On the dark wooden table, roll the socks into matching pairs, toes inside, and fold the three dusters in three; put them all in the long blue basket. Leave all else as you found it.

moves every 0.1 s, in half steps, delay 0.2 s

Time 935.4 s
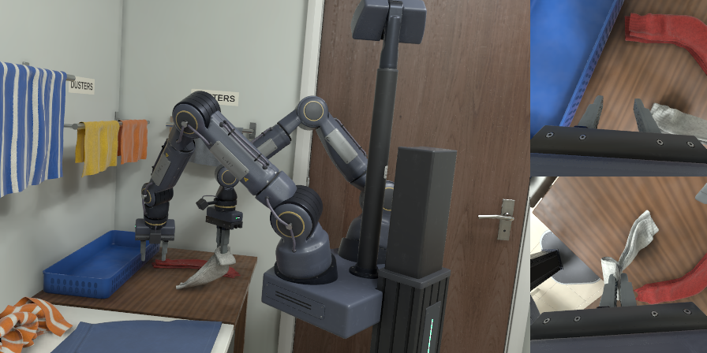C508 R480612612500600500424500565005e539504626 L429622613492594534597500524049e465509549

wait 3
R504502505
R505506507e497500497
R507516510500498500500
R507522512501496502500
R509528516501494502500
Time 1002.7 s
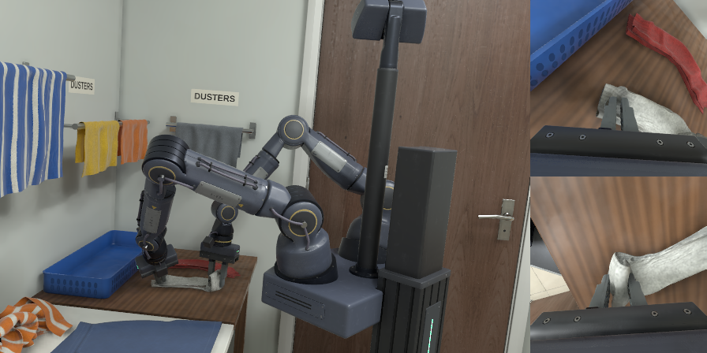C508 R478639613496600501404496527025e527519629 L436638613502577563585466539006e453535525

R504498500501502502500
hold
R504496498502500504500
R502496499502500506500
R502490499503500507500
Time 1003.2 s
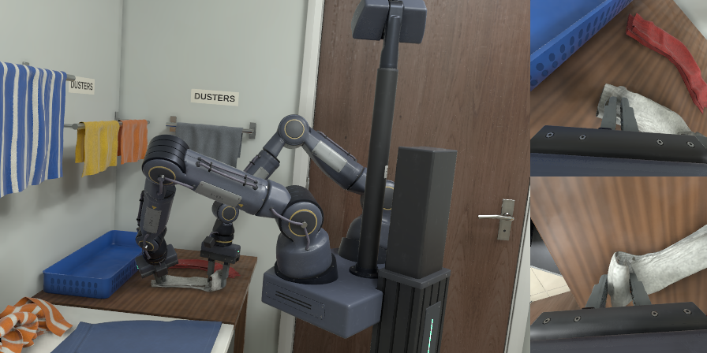C508 R478639613495600501404495528032e527518629 L436638613502577563585466539006e453535525

R502484499501500508500
R503482497502500510500
R501482493502500510500
R501484493
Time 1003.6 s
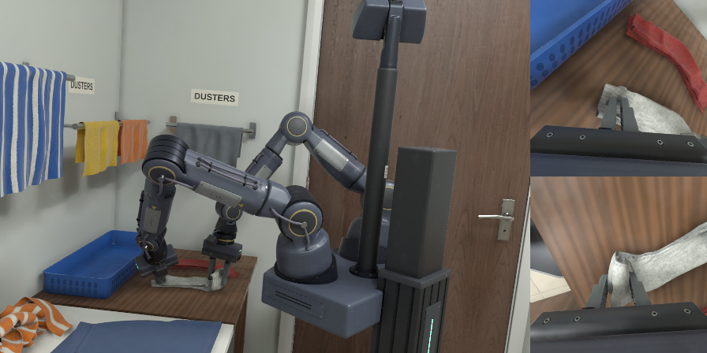C508 R478637613490599503404490528032e529516627 L436638613502577563585466539007e453535525

R502486499
hold
hold
hold
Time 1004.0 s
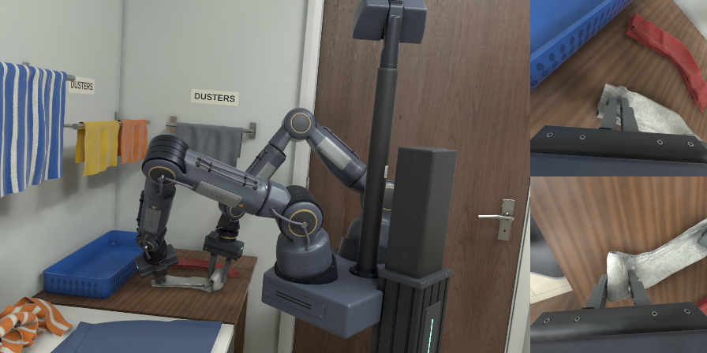C508 R478634612487599504405486527032e531513625 L436638613502577563585466539006e453535525

hold
R502498499500500500468
hold
hold
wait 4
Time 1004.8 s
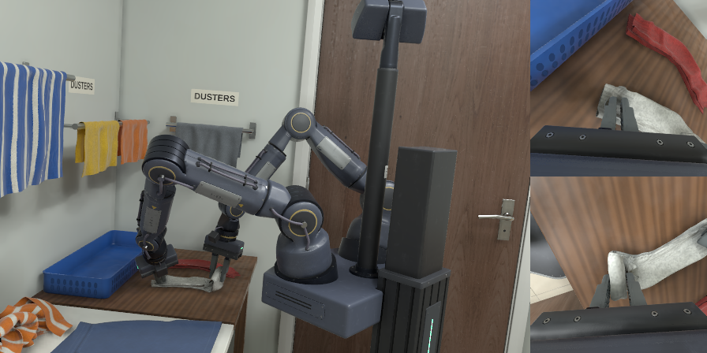C508 R478634612487599504405486527010e531513625 L436638613502577563585466539006e453535525

hold
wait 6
R503500501502500506500 L503504501
R504502500502500510500 L500504500
R506504499505500517500 L497504499
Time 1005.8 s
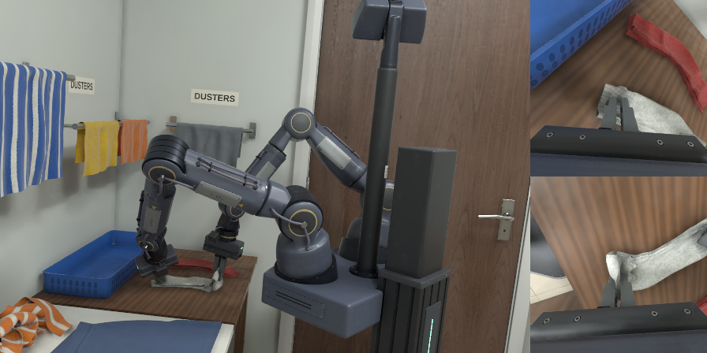C508 R478634612487599504405486528004e531513625 L436638613502577563585466539006e453535525

R506504499507500521500 L493504499
R506504498508500523500 L490504498
R506506499506500524500 L490504498
R506508499507500525500 L490504498
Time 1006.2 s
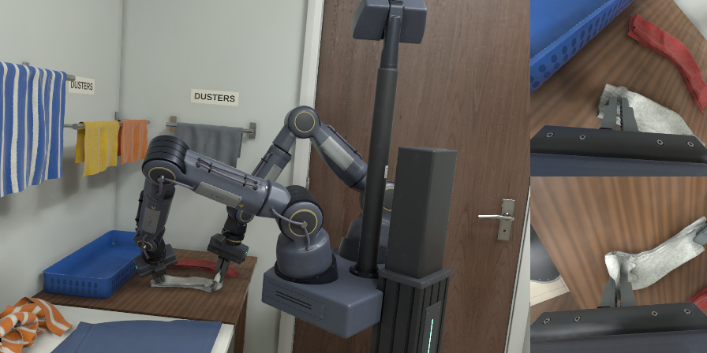C508 R479635612473596508408472527004e533510614 L435638613503577563585465539006e452536525

R506508499507500525500 L488504497
R506506499508500525500 L488504497
R506506499508500525500 L488504497
R506504499508500525500 L488504497
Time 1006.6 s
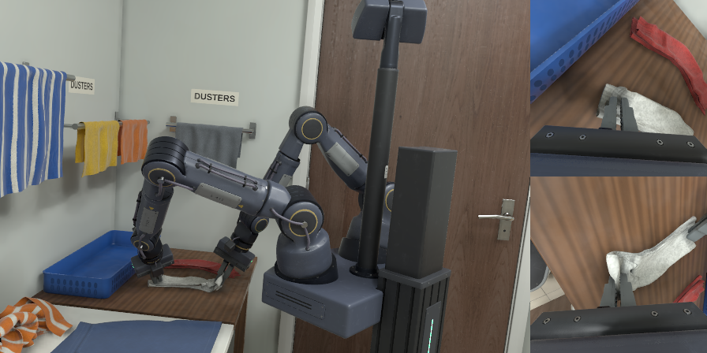C508 R480636612459590512413457525004e535512598 L433638613503577563585465539006e452536525

R504504500506500524500 L485504496
R504504500504500520500 L490504496
R504504500504500514500 L492504497
R503500501503500507500
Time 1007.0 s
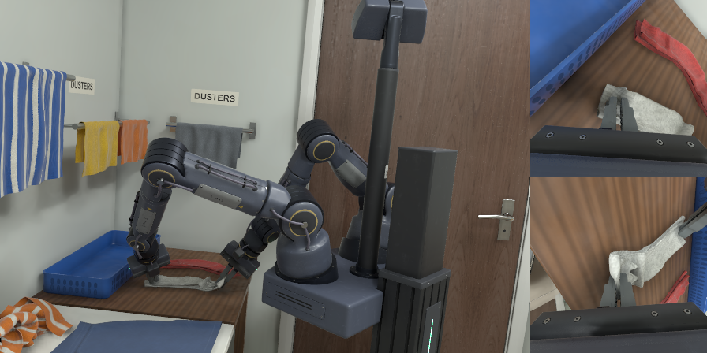C508 R480638612444581516422441522004e542524572 L430638612503577563585465539006e452537525

hold
hold
hold
hold
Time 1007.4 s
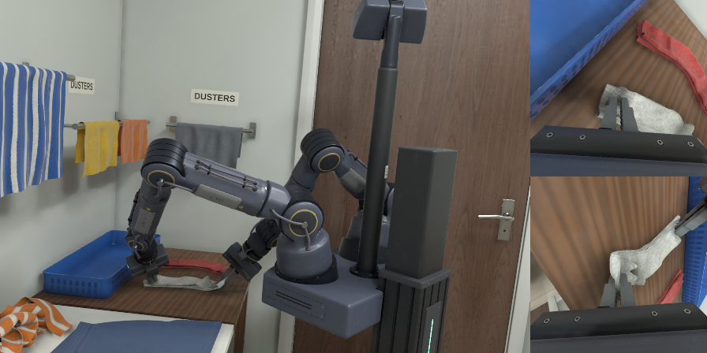C508 R480638612441579517424439522004e543527568 L429638612503577563585465539006e452537525

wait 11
R502498499500500500512
hold
hold
R503500501
hold
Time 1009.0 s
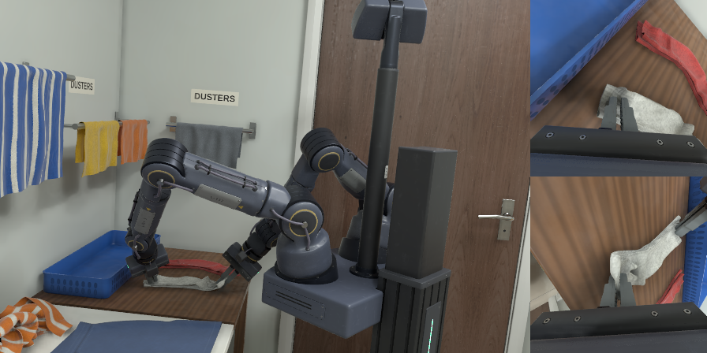C508 R480638612441579517424439522013e543526568 L429638612503577563585465539006e452537525

hold
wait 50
R504494500
R506492499501500502500
R508490499
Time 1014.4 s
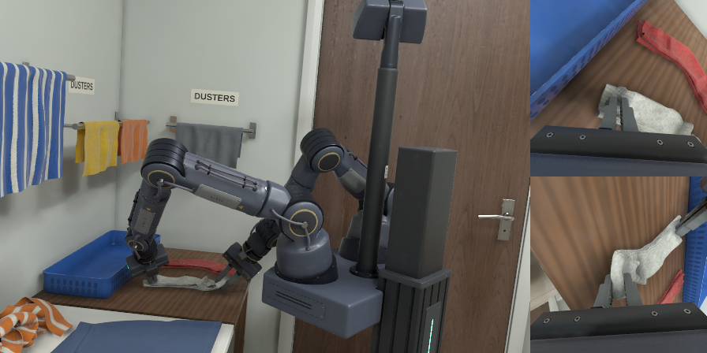C508 R481638612441579517424439522016e543526568 L429638612503577563585465539006e452537525

R507490497
hold
hold
hold
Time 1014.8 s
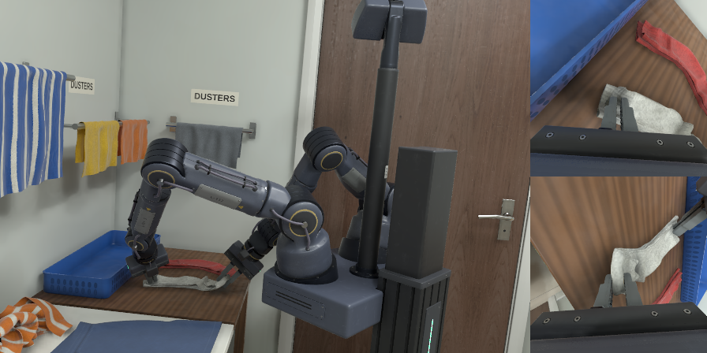C508 R482636611441579517424438521016e545525567 L429638612503577563585465539006e452537525

R506494498
R507490497
R508488494
R509488496
R508488494
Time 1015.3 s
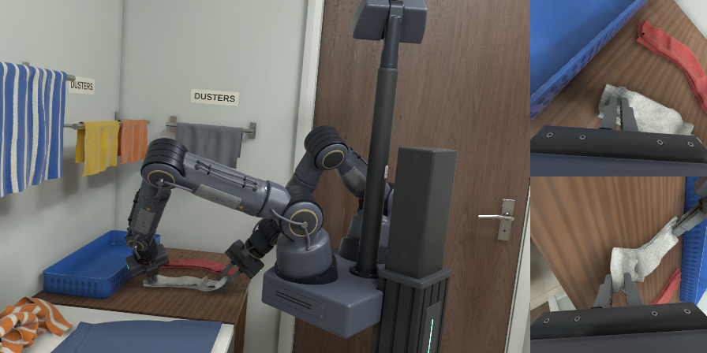C508 R482635611441579517424438521016e546524567 L429638612503577563585465539006e452537525

R508490494
hold
R504496498
R503498501
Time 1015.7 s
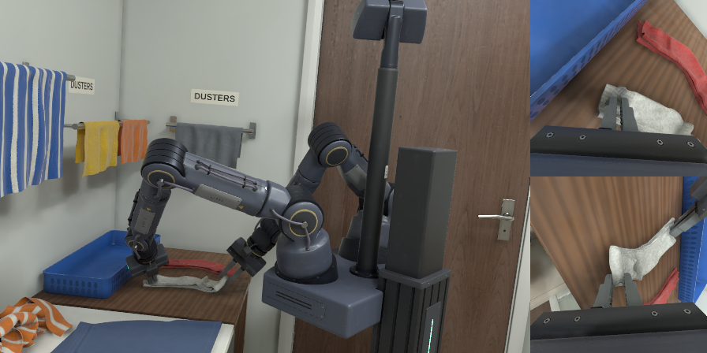C508 R484633610441579517424438521016e548522567 L429638612503577563585465539006e452537525

hold
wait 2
R503500501498500501492
R502500499498500501492
R502498499500500500492
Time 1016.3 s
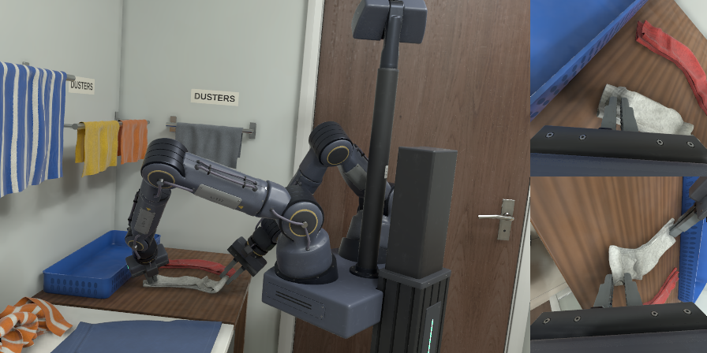C508 R484633610441579517424438521016e548522567 L429638612503577563585465539006e452537525

R502498499
hold
R503500501500500500495
hold
